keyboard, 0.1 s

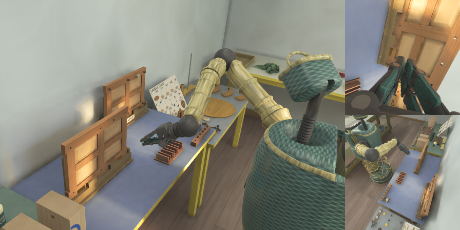R -52 745 1171, -72 58 38, -51 -82 26, 6. Base. Camera 995, 4 46 89, 100 -8 0

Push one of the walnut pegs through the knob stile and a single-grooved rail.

> a14 r4 s18 i1 j2 x6
